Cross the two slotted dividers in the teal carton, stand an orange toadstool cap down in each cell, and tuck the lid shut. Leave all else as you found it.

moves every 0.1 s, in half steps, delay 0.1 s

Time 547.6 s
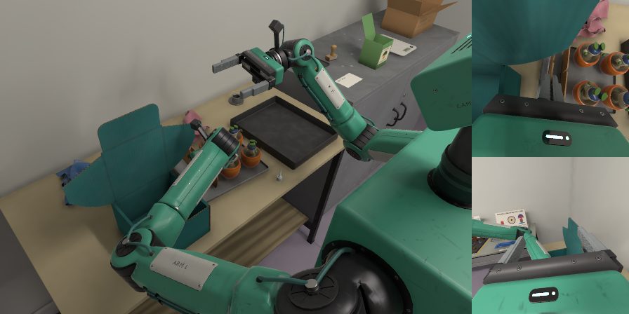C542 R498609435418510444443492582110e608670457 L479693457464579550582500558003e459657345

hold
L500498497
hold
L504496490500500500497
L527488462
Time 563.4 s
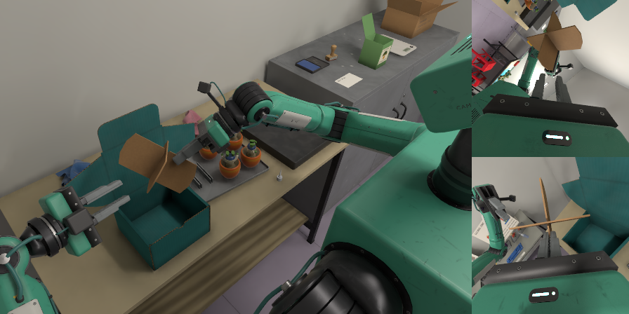C542 R470640396425556464483536592002e582651459 L452626363565515574467417545022e459672260

R497538514523476489500 L503496480501512535500
R499538513521476487500 L504494482501512535500
R499538516521476487500 L507494482501512535500
R499538516521476487500 L510494484501510535500
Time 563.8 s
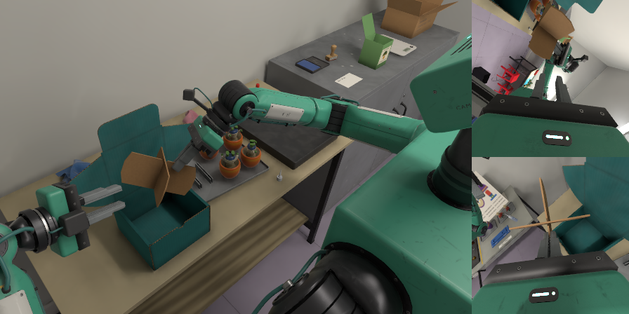C542 R469649399438569462469523592002e579646460 L452626359565531569494411546022e455666260

R499538516523476489500 L511494486500510537500
R497538514523476489500 L513492487501512538500e482478507
R497538514521476487500 L513494490503512537500
R497538517521478487500 L513494493501510535500
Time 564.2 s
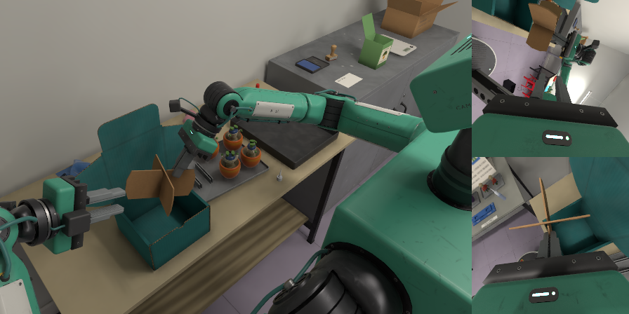C542 R468658402452580464453511588002e575642459 L454625356560548564523413544022e452661260

R499538516521478487500 L513494493501510535500
R500536517521476487500 L511496494501512535500
R499536518521476487500 L511496497501512535500
R496536518523476489500 L511496497501510535500e486460486
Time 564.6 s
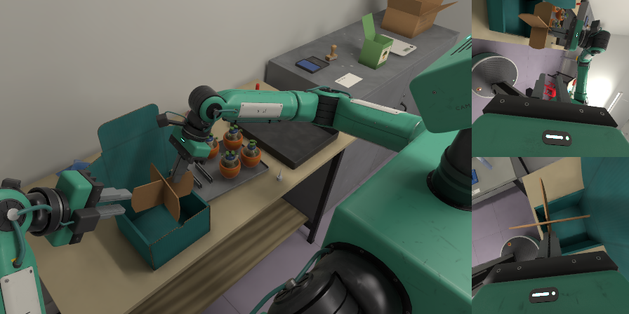C542 R467667406466589470439504579002e569638457 L455624354550562560549422540022e448656260

R497528514517482492500 L511494497501510535500e487454473
R503512506 L513494496501510535500e489462486
R504500501503498500500 L513494499501512535500
R504498501 L514494500501512535500
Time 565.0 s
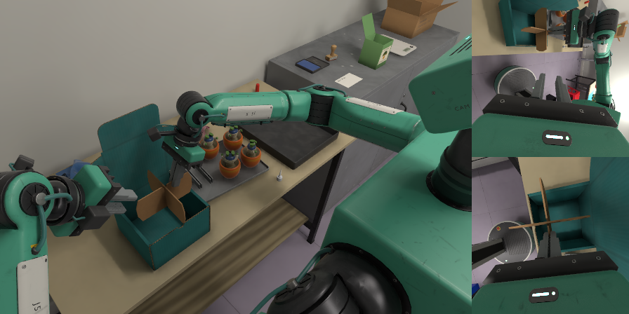C542 R466672408474593476431500572002e566636455 L457624354537573558571438534022e446647257

L513494499501510535500
L513494499503510537500
L514492500503512537500e493460484
L516492501501512535500e492456483
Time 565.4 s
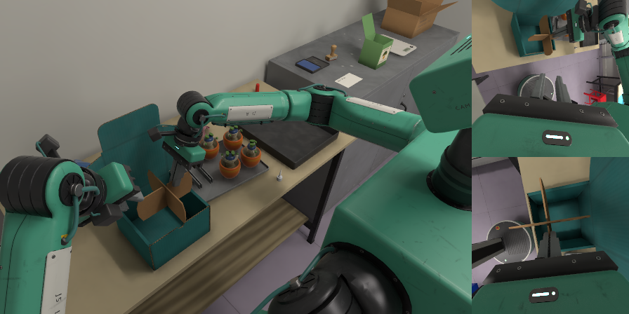C542 R466672409474594476431499572002e566636455 L459623354520580556588459526022e444641255

L516492501501510535500
L514492503501510535500
L516490504501510535500
L517490503501512535500
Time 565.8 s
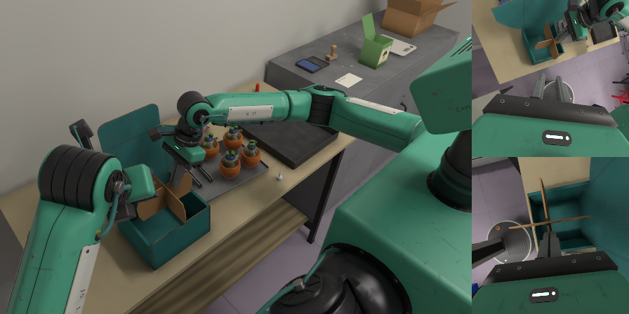C542 R466672409474594476431499572002e566636455 L461621354502583556597485518022e442636256

L516492501501508527500
L508496500501504513500
hold
L503498500
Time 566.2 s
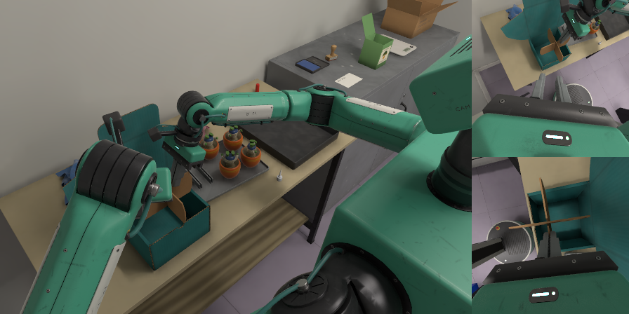C542 R466672409474594476431499572002e566636455 L463620355492582557599500513022e441635257

hold
hold
hold
hold
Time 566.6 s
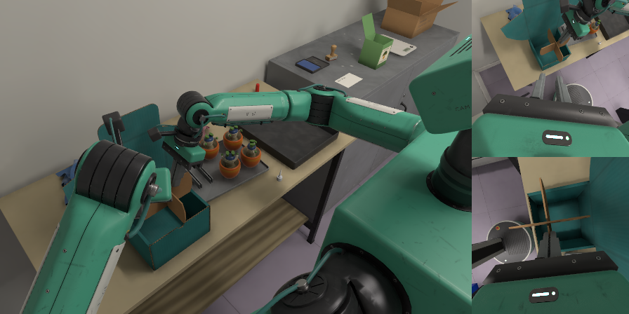C542 R466672408474594476431499572002e566636455 L463620355493582557599500513022e441635258

R503496500
hold
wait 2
R489508514
R474520531499498501500
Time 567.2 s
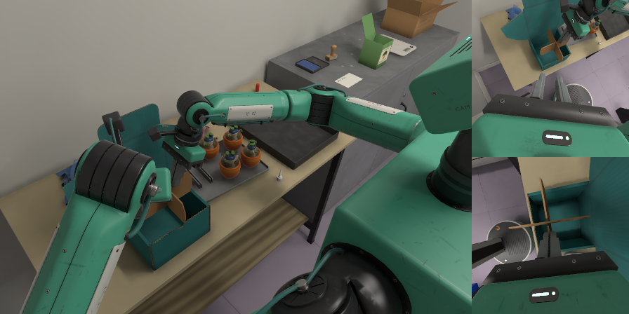C542 R466672409474594476431499572002e566636455 L463620355493582557599500513022e441635258

R472528534
R479532527499500501500
R489536514
R499542504
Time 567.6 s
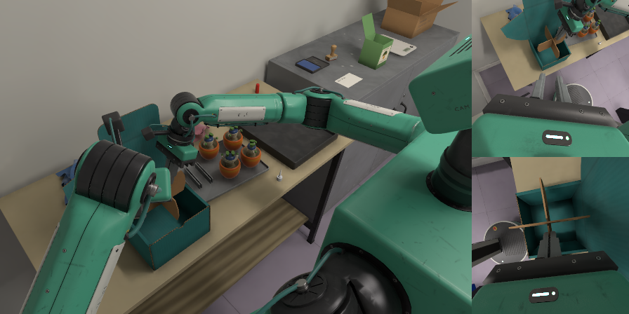C542 R460679415474593475430500572002e564639453 L463620355493582557599500513022e441635258

R503548500
R503552500
R503560500
R503564500
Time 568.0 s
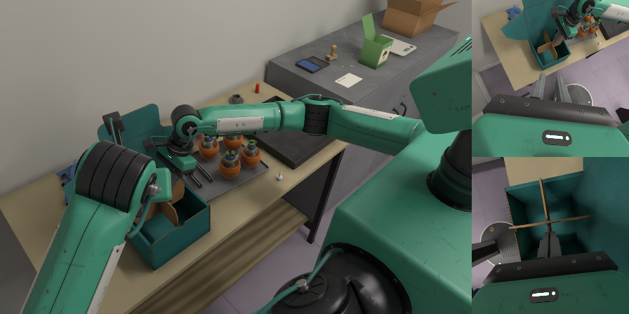C542 R460690415474593475430500572002e565644451 L463620355493582557599500513022e441635258

R503562500
R503558500
R503548500
R503534500
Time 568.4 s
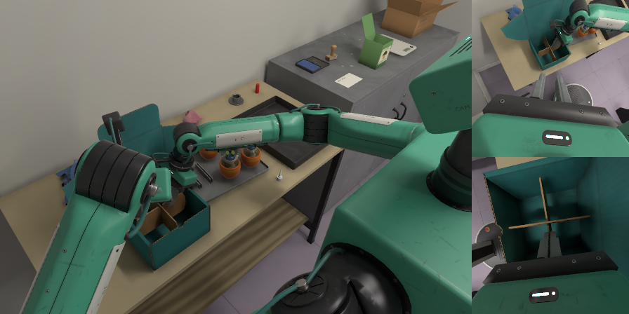C542 R460704416474593475430500572002e566650449 L463620355493582557599500513022e441635258

R503526500
R503522500
R504512499
R504502499500500500518
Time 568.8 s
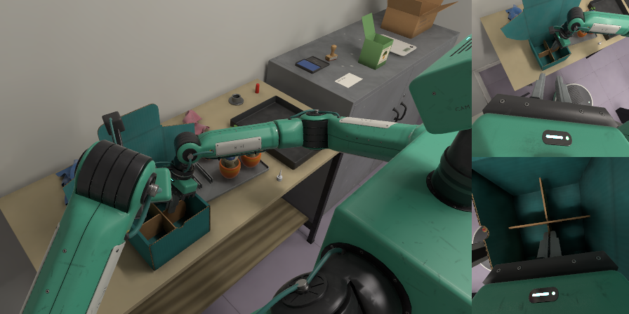C542 R459709415474593475430500572002e566652448 L463620355493582557599500513022e441635258

hold
R503500500
hold
hold
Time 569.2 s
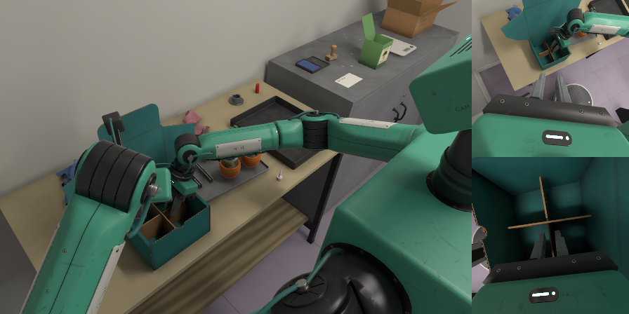C542 R460710415474593475430500572020e566652448 L463620355493582557599500513022e441635258

hold
hold
R504470501
R507442504500500500503
R520432517500508503500
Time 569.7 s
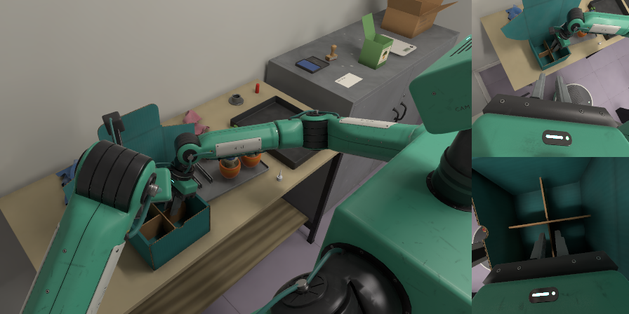C542 R460706416474593475430500572021e566650449 L463620355493582557599500513022e441635258

R535436533499516504505
R546438547497522506500
R553440554496524507504
R558446558496526507500
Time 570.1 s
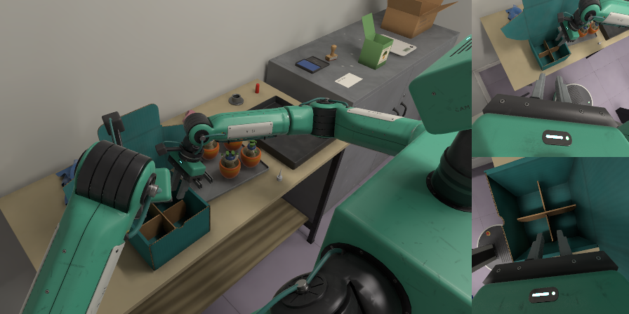C542 R467692424467592478440498580032e578646459 L463620355493582557599500513022e441635258

R561454561497526506505
R563464567497526506500
R565476571496528507505
R566486572496528507500
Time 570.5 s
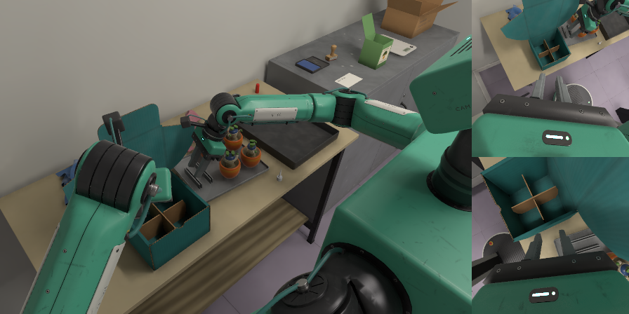C542 R480683438459589483458498591042e596644468 L463620355493582557599500513022e441635258

R565492574496528507505
R566498575497528508500
R566504575499526507505
R566506575497526506500
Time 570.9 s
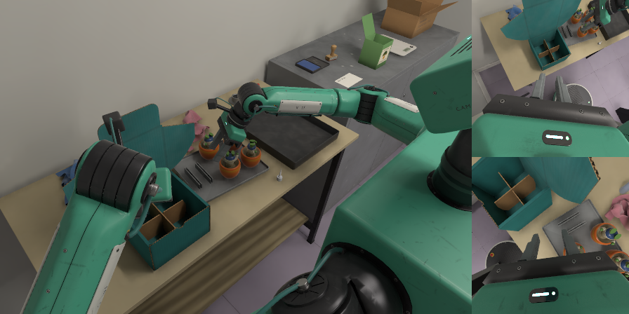C542 R494682454451586490478498598052e616645472 L463620355493582557599500513022e441635257

R562506571497526506500
R548520560497522506500
R529530544499516504500
R514522523
